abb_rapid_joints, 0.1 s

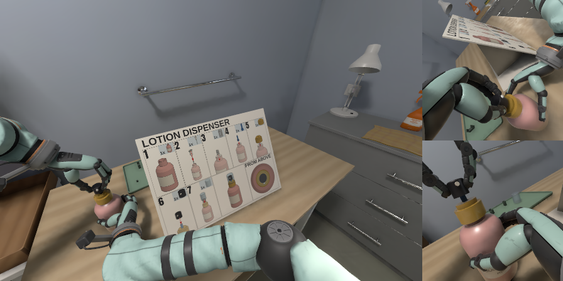R joints 96 -7 -84 75 157 73 -33, 459 347 62, 20 91 -36, 98 -19 4, 59, tips 17 4 104, 18 76 105, 4 76 105. L joints 87 114 -67 115 147 -65 -17, 461 352 161, -1 0 -100, -63 78 0, 15, tips 13 -25 104, 21 -53 105, 6 -52 105. Torso joints 136. Base. Camera 235 15 463, 83 12 -54, 13 -99 -3
T_ROB_R: MoveAbsJ [95.5,-7.3,-83.9,74.9,157.4,73.3,-33.4], vmax, fine, tool0;
T_ROB_R: g_MoveTo 59.4;
T_ROB_R: Set_thumb [16.5,3.8,104.5];
T_ROB_R: Set_index [17.9,75.9,105.3];
T_ROB_R: Set_middle [3.5,75.8,105.1];
T_ROB_L: MoveAbsJ [87.1,113.9,-67.5,114.7,146.7,-64.6,-17.4], vmax, fine, tool0;
T_ROB_L: g_MoveTo 15.3;
T_ROB_L: Set_thumb [12.7,-24.6,104.3];
T_ROB_L: Set_index [20.8,-52.7,105.2];
T_ROB_L: Set_middle [6.1,-52.4,105.3];
Set_torso [136.5];
Set_base [0.0,0.0,0.0];

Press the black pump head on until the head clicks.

T_ROB_R: MoveAbsJ [95.5,-7.3,-83.8,74.9,157.5,73.3,-33.3], vmax, fine, tool0;
T_ROB_R: g_MoveTo 44.2;
T_ROB_R: Set_thumb [19.3,51.0,90.4];
T_ROB_R: Set_index [17.0,43.0,100.0];
T_ROB_R: Set_middle [4.8,59.7,103.0];
T_ROB_L: g_MoveTo 16.7;
T_ROB_L: Set_thumb [12.6,-24.5,104.0];
T_ROB_L: Set_index [20.9,-53.4,105.2];
T_ROB_L: Set_middle [6.1,-53.2,105.2];
